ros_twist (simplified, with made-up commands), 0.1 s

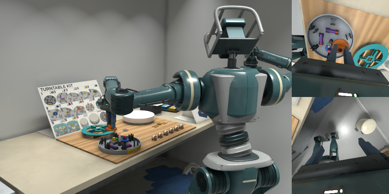R 306 -293 263, -1 0 -100, 0 -100 0, 110. L 228 518 118, 0 1 -100, 83 56 1, 21. Base. Camera -1096 687 531, 95 -25 -20, -25 -97 1

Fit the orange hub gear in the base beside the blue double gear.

right_twist: {linear: {x: 0.000, y: 0.000, z: 0.000}, angular: {x: 0.00, y: 0.00, z: 0.00}}
right_gripper: {position: 0.110}
left_twist: {linear: {x: -0.062, y: -0.111, z: -0.023}, angular: {x: 0.05, y: -0.05, z: 0.09}}
left_gripper: {position: 0.000}
cmd_vel: {linear: {x: 0.000, y: 0.000}, angular: {z: 0.00}}
